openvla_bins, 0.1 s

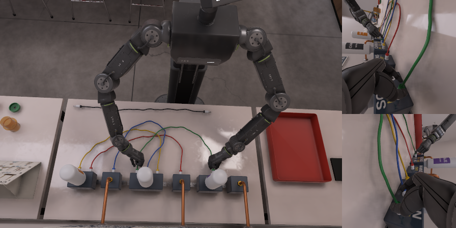R -179 277 1333, -5 88 48, 100 3 5, 12, tips 13 22 104, 13 56 105, 6 37 59, -9 34 55, -18 33 49. L 232 295 1351, -5 87 49, 100 3 5, 10, tips 12 -23 104, 13 -53 106, 6 -38 53, -8 -36 48, -19 -35 44. Base. Camera 1381, 6 -39 -92

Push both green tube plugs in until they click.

128 128 128 128 128 128 39 128 128 128 128 128 128 128 128 130 128 128 129 128 128 128 128 128 128 128 128 128 36 128 128 128 128 128 128 128 126 128 128 130 132 129 130 130 128 128 128
